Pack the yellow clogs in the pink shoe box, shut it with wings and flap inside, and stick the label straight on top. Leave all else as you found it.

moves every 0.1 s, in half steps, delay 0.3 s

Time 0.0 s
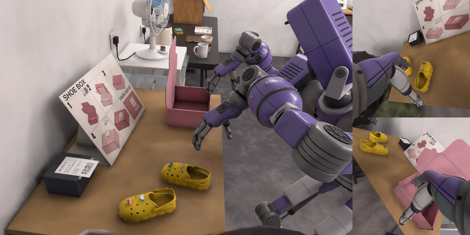C533 R554628515500600500405500470096t515488623i521606624m504606625r487607622e619632553 L533626424500600500595500530096t515512623i521394624m504394625r487393622e576582358

hold
R500496500 L500496500e497506500
R500486500e494492498 L500486500e494512501
R500472500e490484500 L502472501e493512505
R500460500e490472500 L502460501e495502506
R502450501e489462501 L500450500499500502500e497492508
R500442500500500500500e485454503 L500442500e498486509
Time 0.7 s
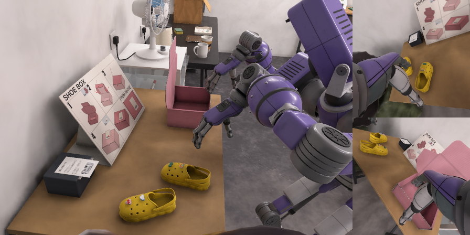C533 R554626515499600500405499470096t515488623i521606624m504606625r487607622e618632553 L533623424500600500595500530096t515512623i521394624m504394625r487393622e576583358

R500444500e488454503 L500444500e500482510
R500454500e494458501 L500454500e502478507
R500456500e494460501 L500458500e502476507
R500452500e492458501 L500452500e502476507
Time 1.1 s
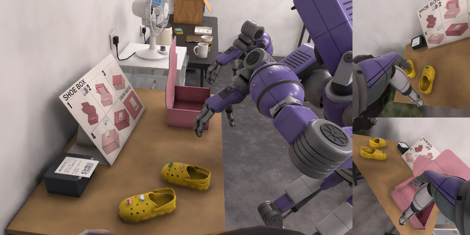C533 R554615515499600500405499470096t515488623i521606624m504606625r487607622e615624553 L533612424499600500595501530096t515512623i521394624m504394625r487393622e575582360

R500452500e492458501 L500452500e501476508
R500456500e494460501 L500456500e502476507
R498456499e496460499 L500456500e502476507
R498456499e496460499 L500456500e503478510
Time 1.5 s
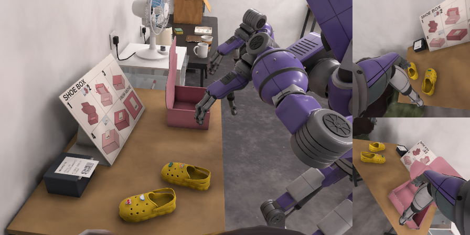C533 R554605515499600500405499470096t515488623i521606624m504606625r487607622e614614554 L533602424499600500595501530096t515512623i521394624m504394625r487393622e575577362

R500458500e496462499 L499458502e503482510
R500466500e500468497 L498468499e504490511
R500478500e501478496 L498480499501500498500e503500510
Re498494496 L500494500e504508508
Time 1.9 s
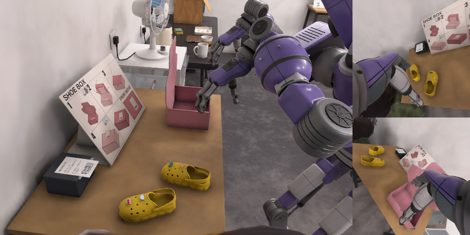C533 R554595515499600500405499470096t515488623i521606624m504606625r487607622e612605554 L533592424499600500595501530096t515512623i521394624m504394625r487393622e576572364

L500502500
hold
L500498500
hold
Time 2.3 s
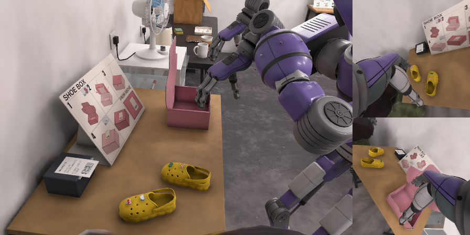C533 R554592515499600500405499470096t515488623i521606624m504606625r487607622e612601553 L533589424500600500595500530096t515512623i521394624m504394625r487393622e576572365

hold
R497498498
R495498493500496500500
R491500485500494500500
R487500477499490502500e486498499
R482500471499486504500e480498497
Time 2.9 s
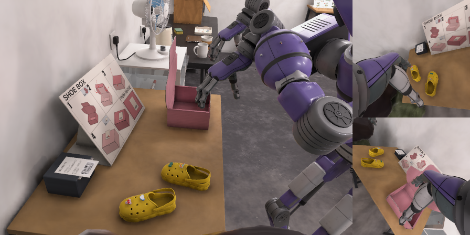C533 R554591514499600500405499470096t515488623i521606624m504606625r487607622e612601553 L533589424500600500595500530096t515512623i521394624m504394625r487393622e576572365

R478498463499484504500e474494497
R478498457499482504500e473490499
R475500450498480503500e471486498
R475502445498478503500e468484498
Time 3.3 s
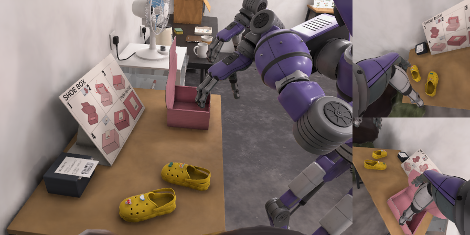C533 R551591510498600499407498463096t515488623i521606624m504606625r487607622e609600553 L533589424500600500595500530096t515512623i521394624m504394625r487393622e576572365

R476502440499476504500e467482497
R477502439499474504500e466480499
R478504437499474504500e468476498
R481508437499474504500e470476497
